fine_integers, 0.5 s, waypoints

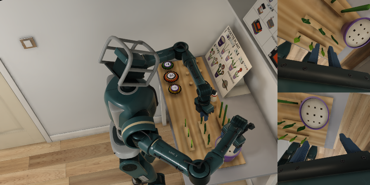R 475 -253 263, -5 10 -99, 36 -93 -11, 87. L 413 -40 215, 3 -10 -99, 36 -93 11, 24. Base. Camera 49 -960 1609, 2 65 -76, 98 -15 -10
47461,-25318,26279,-29771,-5629,450,8680,41268,-3988,21517,29792,5620,221,2415,0,0,0

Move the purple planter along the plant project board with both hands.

53737,-24825,15279,-29772,-5649,362,2430,48740,-11992,15304,29683,5709,352,2415,12,19,3
